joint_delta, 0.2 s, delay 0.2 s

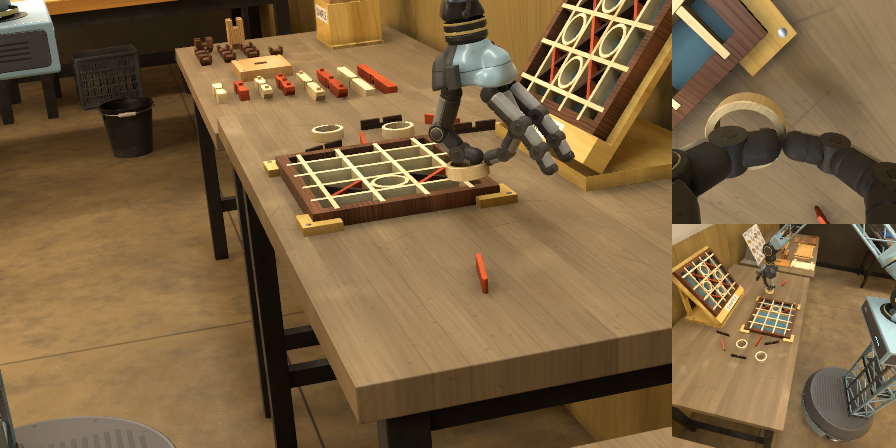R joints 42 56 14 83 -22 37 32, 726 -448 84, 7 -9 -99, 64 -76 11, 0, tips 0 -14 158, 30 109 169, 0 9 161, -30 108 169. Torso joints 625. Camera 142 -1736 508, 25 91 -34, 95 -30 -9

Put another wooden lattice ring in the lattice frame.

R404450470610501436602500t500502499i500500500m500496498r500501500
